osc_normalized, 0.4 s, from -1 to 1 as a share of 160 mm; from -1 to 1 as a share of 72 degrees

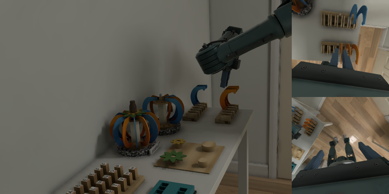R 345 -72 406, 0 0 -100, 0 -100 0, 110. L 452 214 142, 19 10 -98, 50 -87 1, 13. Base. Camera -688 1134 518, 87 -42 -27, -46 -89 -8

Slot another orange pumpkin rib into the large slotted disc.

[0.000, 0.000, 0.000, 0.000, 0.000, 0.000, -1.00, -0.002, -0.055, -0.006, 0.001, 0.000, 0.090, 0.76, 0.000, 0.000, 0.000]
